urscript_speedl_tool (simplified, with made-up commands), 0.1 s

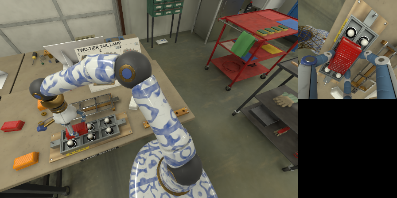R -353 565 266, -1 100 -7, -41 6 91, 61, tips 0 -42 147, 31 19 146, -32 19 146. Base. Camera 1548, 0 79 61, 100 0 0

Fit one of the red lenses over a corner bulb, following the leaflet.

speedl(in_tool([0.140, -0.032, 0.061, 0.02, 0.03, 0.16]), a=5)
rq_move(172)
set_thumb([0.000, 0.000, 0.000])
set_index([0.010, -0.010, 0.000])
set_middle([0.000, 0.000, 0.000])
set_base([0.000, 0.000, 0.00])
